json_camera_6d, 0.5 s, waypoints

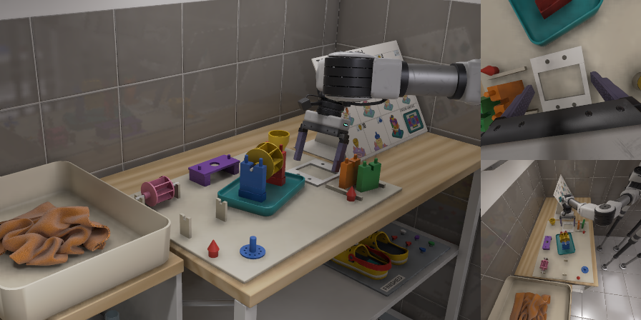R 192 4 1435, -23 97 10, -70 -24 67, 110. Base. Camera 590, 2 -92 -38
{"arm": {"position": [0.192, 0.004, 1.435], "rotation": [-0.670, -0.086, -0.737, -0.705, -0.239, 0.668], "gripper": 0.110}, "base": [0.000, 0.000, 0.000]}

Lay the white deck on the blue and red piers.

{"arm": {"position": [0.194, 0.017, 1.438], "rotation": [-0.673, -0.087, -0.735, -0.704, -0.231, 0.672], "gripper": 0.110}, "base": [0.000, 0.000, 0.000]}
